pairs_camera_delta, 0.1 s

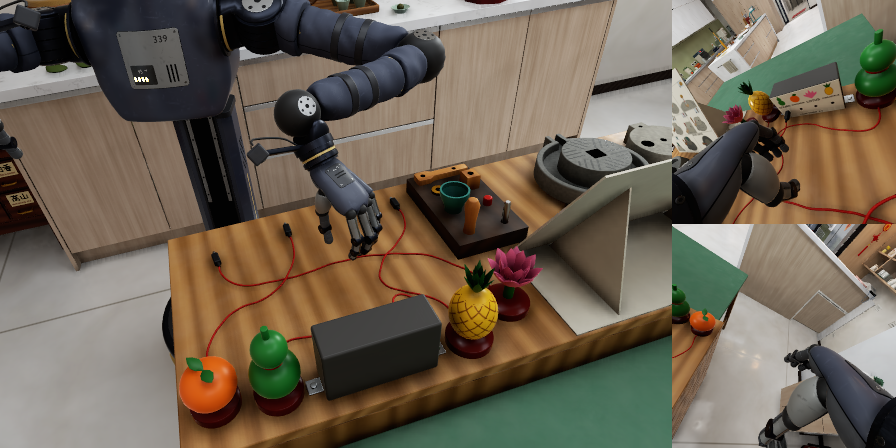R -456 -66 656, 7 77 63, 1 63 -78, 96, tips 15 -12 123, 21 106 124, 4 106 125, -13 107 122, -28 104 102. L 9 33 816, 1 82 58, -74 -38 56, 43, tips 15 -18 124, 21 -76 125, 4 -76 126, -13 -76 122, -28 -78 109. Base. Camera 629, -7 -77 -63

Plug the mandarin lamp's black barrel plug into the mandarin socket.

R: position x=+0 y=+0 z=+0 rotation rx=-0.1 ry=+0.0 rz=+0.0 | L: position x=-25 y=-18 z=+27 rotation rx=+2.0 ry=+17.6 rz=+14.6 grip=-1 thumb thumb_x=+0 thumb_y=+0 thumb_z=+0 middle middle_x=+0 middle_y=+0 middle_z=+0 ring ring_x=+1 ring_y=+0 ring_z=-1 little little_x=+0 little_y=+0 little_z=+0 | base forward=+0 left=+0 turn_left=+0.0
